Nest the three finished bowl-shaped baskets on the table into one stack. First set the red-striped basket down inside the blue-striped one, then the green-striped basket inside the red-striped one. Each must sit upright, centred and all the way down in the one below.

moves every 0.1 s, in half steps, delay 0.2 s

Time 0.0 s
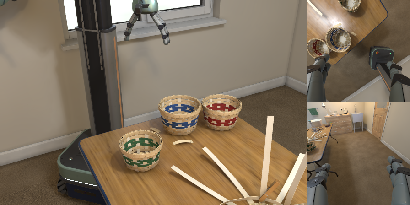C528 R308592548518543412402501480126t500425646i512574647m488574647e314558677 L491583523500600500405500532126t500575645i512426647m488426647e534495583

R500498502 L500498504
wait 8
L500496502500494500500t500499500i500501500m500501500
L500496502500466500500t500491500i500509500m500509500
L500498502500438500500t500488500i500512500m500512500
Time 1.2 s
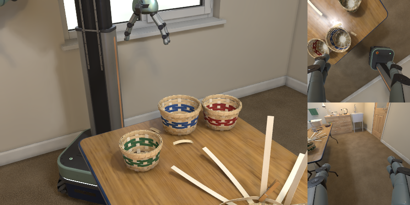C528 R308592548518543412402501480126t500425646i512574647m488574647e314558677 L491583523500600500405500532126t500575645i512426647m488426647e534495583

L502498504500420500500t500489500i500511500m500511500
L502498502498424498500t500492500i500511500m500511500
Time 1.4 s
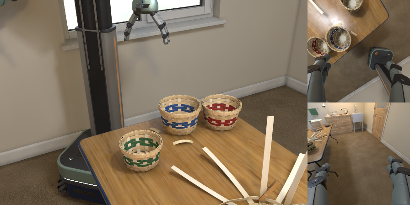C528 R308592548518543412402501480126t500425646i512574647m488574647e314558677 L491583523500600500403500523126t500572646i512429647m488429647e534496583

L508502499496448496500t500493500i500511500m500511500
L517508496495474493500t500494500i500511500m500511500
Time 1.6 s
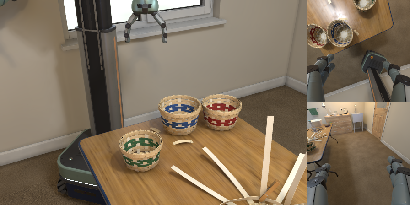C528 R308592548518543412402501480126t500425646i512574647m488574647e314558677 L491583523500600501400500494109t500564646i512438647m488438647e534496583

L535516490491482487500t500494500i500511500m500511500
L550526481488480483500t500494500i500511496m500511496
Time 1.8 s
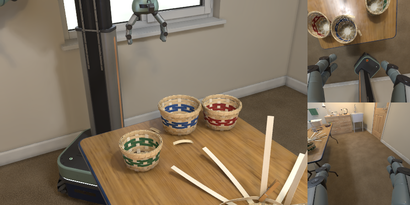C528 R308592548518543412402501480126t500425646i512574647m488574647e314558677 L491583523501600500404501473098t500559646i512444647m488444647e534497584

L563534475486478480500t500493500i500511492m500511492
L572540472484476478500t500492499i500513485m500513485
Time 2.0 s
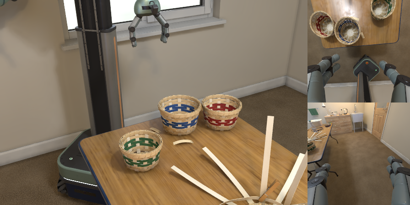C528 R308592548518543412402501480126t500425646i512574647m488574647e314558677 L495585521506600497406504467088t500556646i512451647m488451647e534500585

L576540470484476478500t500491496i500512487m500512487
L576542468484476478500t500491493i500511492m500511492
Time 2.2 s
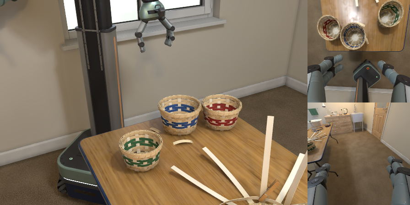C528 R308592548518543412402501480126t500425646i512574647m488574647e314558677 L501589518513599493409509459076t500552646i512459643m488459643e533509588

L574542468484478478500t500491490i500510497m500510497
L574542470485478476500t500487487i500506499m500506499
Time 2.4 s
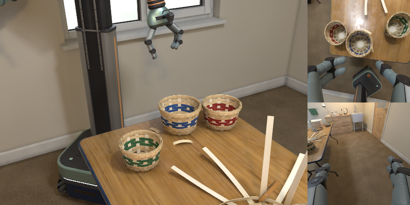C528 R308592548518543412402501480126t500425646i512574647m488574647e314558677 L510594515521597489414513450061t500546645i512468633m488468633e531517590

L576542468485478476500t500489490i500505500m500505500
L576540468484476478500t500492494i500503500m500503500
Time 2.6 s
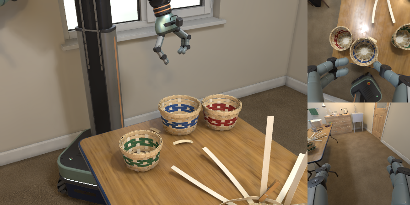C528 R308592548518543412402501480126t500425646i512574647m488574647e314558677 L518598511529595486420516442049t500540639i512473631m488473631e528525592

L576540468484476478500t500495498
L576540468485476476500t500495500
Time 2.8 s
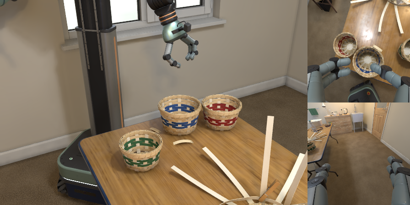C528 R308592548518543412402501480126t500425646i512574647m488574647e314558677 L526603507538591484427519435038t500531631i512477630m488477630e524533592

L563534473485478476500t500494501
L549528477484478478500t500495500i500501500m500501500
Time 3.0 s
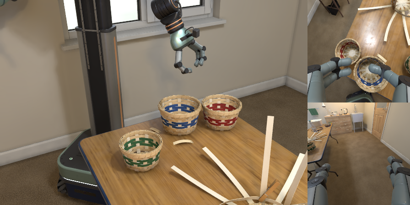C528 R308592548518543412402501480126t500425646i512574647m488574647e314558677 L535607504546587483434520427033t500528629i512478631m488478631e518539590

L532516485488484483500t500498500
L519508492491490489500t500499499i500502499m500502499
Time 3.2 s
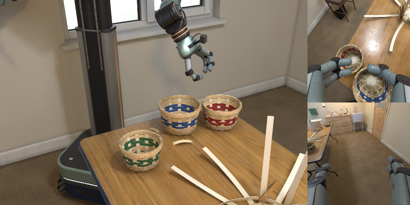C528 R308592548518543412402501480126t500425646i512574647m488574647e314558677 L542611500554583484443522421029t500525629i512479630m488479630e513543587

L510502499t500500501i500500501m500500501
Lt500500501i500499500m500499500
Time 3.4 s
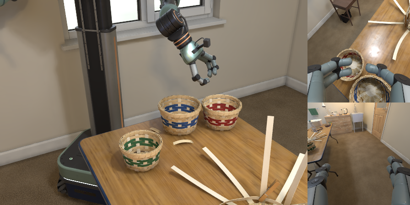C528 R308592548518543412402501480126t500425646i512574647m488574647e314558677 L545614498560578484449521416026t500522629i512479630m488479630e509546585

Li500499500m500499500
hold
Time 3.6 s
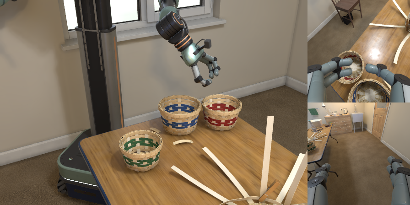C528 R308592548518543412402501480126t500425646i512574647m488574647e314558677 L547614498562577484452521415025t500522629i512480630m488480630e507546584

Lt500500499
hold
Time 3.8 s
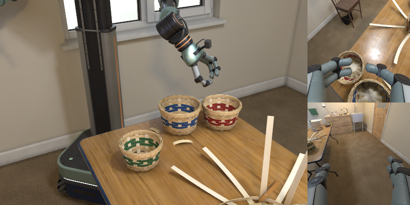C528 R308592548518543412402501480126t500425646i512574647m488574647e314558677 L547614498562577483451521415026t500522630i512479630m488479630e507546584

L500496502
L500494504
hold
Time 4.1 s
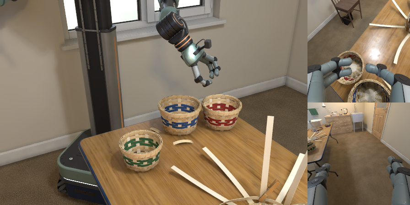C528 R308592548518543412402501480126t500425646i512574647m488574647e314558677 L547614498562577483451521415026t500522629i512479630m488479630e507546584

hold
hold
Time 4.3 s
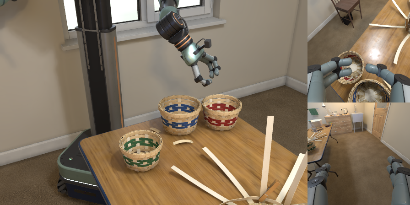C528 R308592548518543412402501480126t500425646i512574647m488574647e314558677 L547614498562577483451521415026t500522629i512479630m488479630e508546584

R500504502 L500502502
R500516502e500516500 L500514502e496518498
R500530502e498534500 L498530502e496536498
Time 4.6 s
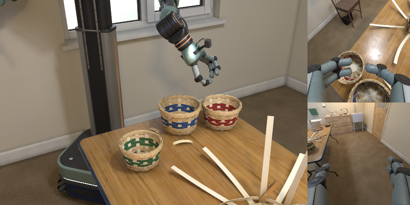C528 R308592548518543412402501480126t500425646i512574647m488574647e314558677 L547614498562577483451521415026t500522629i512479630m488479630e508546584

R498544502e500544500 L498544502e496548498
R498552502e504546498 L500552500e492548497
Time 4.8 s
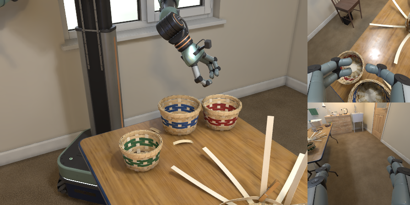C528 R308593548518543412402501480126t500425646i512574647m488574647e315559677 L547615498562577483451521415026t500522629i512479630m488479630e508547584

R500552502e504546498 L500550502e492548497
R500540502e502542500 L500540502e498544500
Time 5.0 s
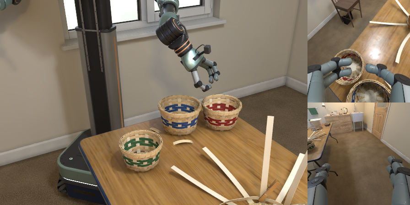C528 R308598548518543412402501480126t500425646i512574647m488574647e315564677 L547620498562577483451521415026t500522629i512479630m488479630e507552584

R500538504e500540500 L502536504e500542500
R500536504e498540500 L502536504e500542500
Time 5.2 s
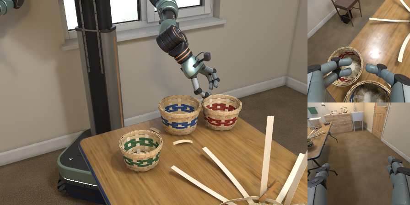C528 R308604548518543412402501480126t500425646i512574647m488574647e315569676 L547626498562577483451521415026t500522629i512479630m488479630e507557584

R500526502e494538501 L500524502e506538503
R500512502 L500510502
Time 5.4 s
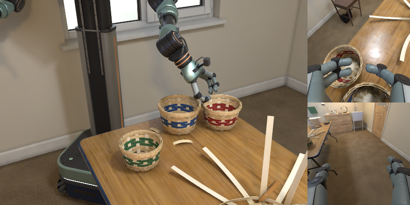C528 R308608548518543412402501480126t500425646i512574647m488574647e315573676 L547630498562577483451521415026t500522629i512479630m488479630e507562584

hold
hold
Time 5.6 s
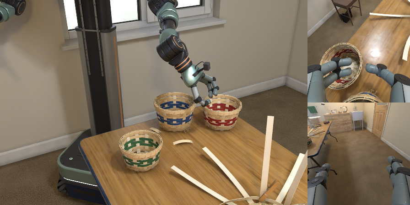C528 R308611548518543412402501480126t500425646i512574647m488574647e315577677 L547634498562577483451521415026t500522629i512479630m488479630e507566584

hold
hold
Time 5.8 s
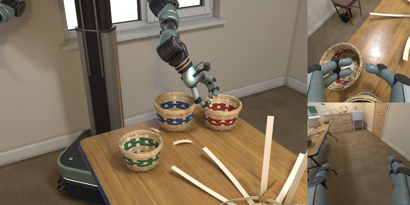C528 R308612548518543412402501480126t500425646i512574647m488574647e314578677 L547633498562577483451521415026t500522629i512479630m488479630e508566584

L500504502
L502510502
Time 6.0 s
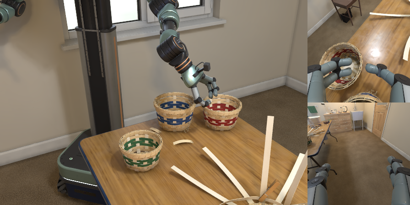C528 R308612548518543412402501480126t500425646i512574647m488574647e314578677 L547634498562577483451521415026t500522629i512479630m488479630e508566584

L504522500
L508530501
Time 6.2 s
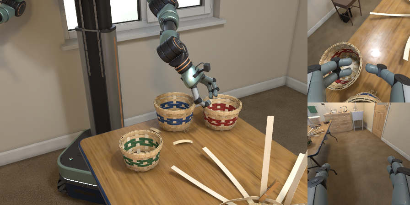C528 R308612548518543412402501480126t500425646i512574647m488574647e314578677 L547635498562577483451521415026t500522629i512479630m488479630e508566584

L512534501
L512532499t500496500i500504500m500504500
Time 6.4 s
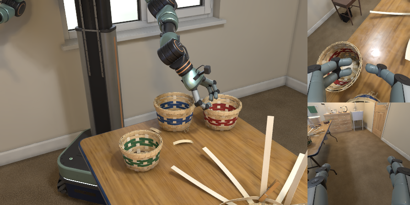C528 R308612548518543412402501480126t500425646i512574647m488574647e314578677 L548637498562577483451521415026t500522629i512479630m488479630e506567583

L512528499t500495500i500505500m500505500
L508520499
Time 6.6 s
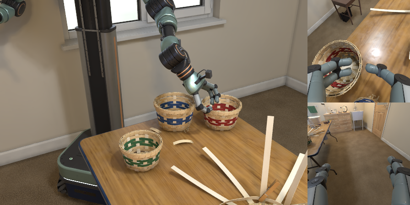C528 R308612548518543412402501480126t500425646i512574647m488574647e314578677 L549641498562577483451521415026t500522629i512479630m488479630e504568582

L506514501t500497500i500505500m500505500
L504508502t500498500i500505500m500505500
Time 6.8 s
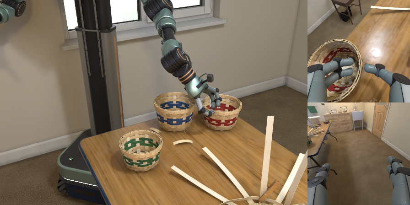C528 R308612548518543412402501480126t500425646i512574647m488574647e314578677 L550644498562577484451521415019t500518629i512482630m488482630e502568580

L502502502500500498500t500497500i500505500m500505500
Lt500497500i500505500m500505500
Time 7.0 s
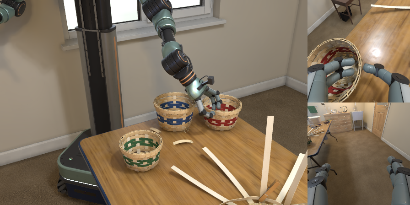C528 R308612548518543412402501480126t500425646i512574647m488574647e314578677 L551646497562577483451521415015t500517629i512485630m488485630e501568579

Lt500496500i500505500m500505500
Lt500496500i500505500m500505500
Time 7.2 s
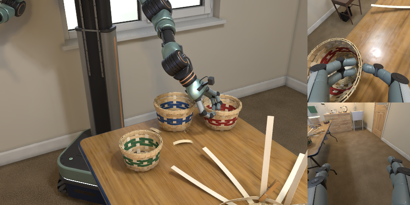C528 R308612548518543412402501480126t500425646i512574647m488574647e314578677 L551646497562576484451521415011t500515629i512488630m488488630e501568578

Lt500496500i500505500m500505500
Lt500501500i500502500m500501500
